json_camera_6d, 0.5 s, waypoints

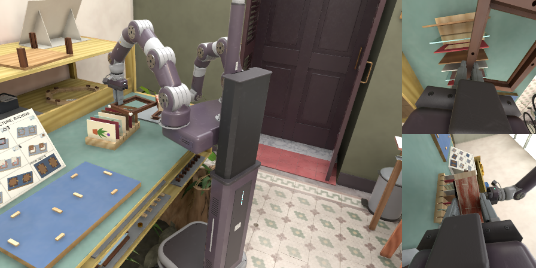R -203 -168 1606, -77 26 -59, 6 -88 -47, 49. L -424 -168 1562, -7 88 46, 84 30 -46, 15. Base. Camera 786, 6 -89 -46
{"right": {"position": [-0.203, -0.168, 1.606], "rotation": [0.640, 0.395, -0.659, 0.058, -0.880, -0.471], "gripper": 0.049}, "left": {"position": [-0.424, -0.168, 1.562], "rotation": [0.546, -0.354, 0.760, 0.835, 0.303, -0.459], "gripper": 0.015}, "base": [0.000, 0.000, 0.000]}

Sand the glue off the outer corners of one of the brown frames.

{"right": {"position": [-0.205, -0.163, 1.598], "rotation": [0.636, 0.397, -0.662, 0.058, -0.880, -0.472], "gripper": 0.041}, "left": {"position": [-0.420, -0.168, 1.563], "rotation": [0.550, -0.357, 0.755, 0.833, 0.291, -0.470], "gripper": 0.000}, "base": [0.000, 0.000, 0.000]}
